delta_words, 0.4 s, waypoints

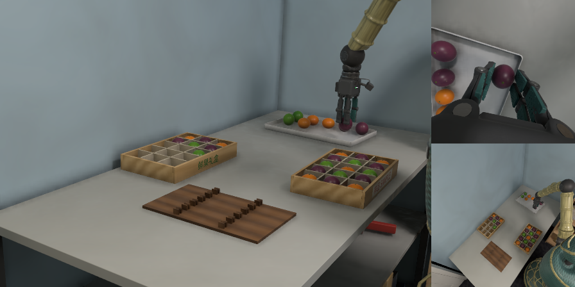R 499 443 1948, 0 100 0, -63 0 -78, 42. Base. Camera 1321, 1 28 96, 100 -3 0

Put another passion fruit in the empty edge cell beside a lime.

R left 71 up 35 near 48 tipaway 0 close 3 B500500500
